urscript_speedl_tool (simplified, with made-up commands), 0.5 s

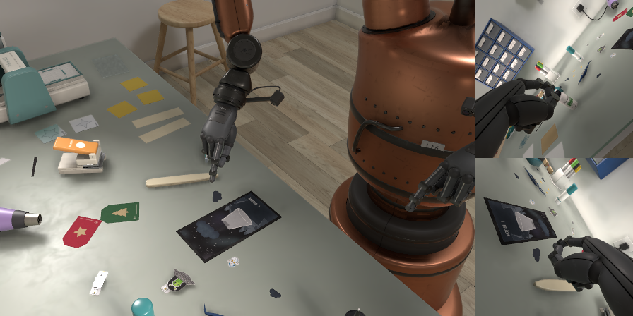R -34 604 729, -7 99 -14, -43 -15 -89, 0, tips 28 66 80, 24 92 102, 5 34 54, -8 31 49. L 288 489 496, -27 94 -18, 78 33 53, 0, tips 28 -66 80, 24 -92 102, 4 -34 54, -8 -31 49. Camera 643, 0 63 78, 100 0 0

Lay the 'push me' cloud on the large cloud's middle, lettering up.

right: speedl(in_tool([0.025, -0.005, 0.028, 0.00, -0.03, 0.21]), a=5)
right: rq_move(255)
right: set_thumb([0.000, 0.000, 0.000])
right: set_index([0.000, 0.000, 0.000])
right: set_middle([0.000, 0.000, 0.000])
right: set_ring([0.000, 0.000, 0.000])
left: speedl(in_tool([0.000, 0.000, 0.000, 0.00, 0.00, 0.00]), a=5)
left: rq_move(255)
left: set_thumb([0.000, 0.000, 0.000])
left: set_index([0.000, 0.000, 0.000])
left: set_middle([0.000, 0.000, 0.000])
left: set_ring([0.000, 0.000, 0.000])
